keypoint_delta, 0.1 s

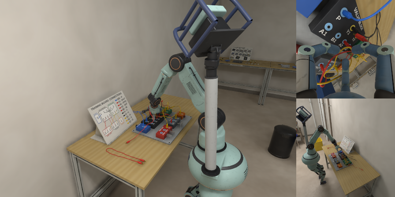R 50 718 1359, 3 81 59, 13 -58 80, 30, tips 0 -23 133, 20 11 133, -20 11 132. Base. Camera 1661, 0 39 92, 100 0 0

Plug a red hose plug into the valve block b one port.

R498485477499503497500498504t500500500i501500500m500501501 B500500500
